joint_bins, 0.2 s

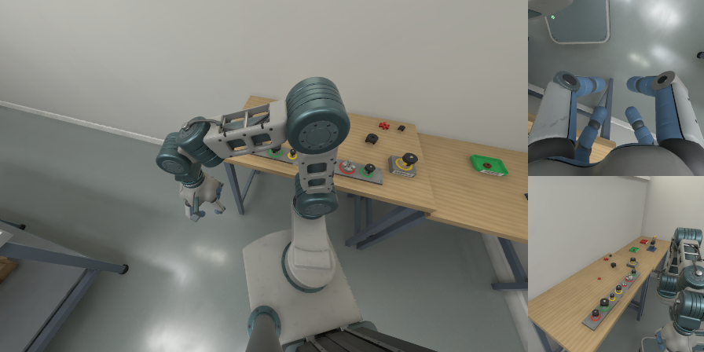R joints 17 -94 6 111 0 63 33, 296 276 133, 0 0 -100, 72 69 0, 51, tips 0 -35 158, 35 0 158, 0 35 157, -35 0 157. Torso joints 575. Base. Head -12 56. Camera 9 148 685, 54 -12 -83, -21 -98 0

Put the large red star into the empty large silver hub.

128 128 128 128 128 128 128 81 128 128 128 128 128 128 128 128 128 128 128 128 128 128 128 127 128 128
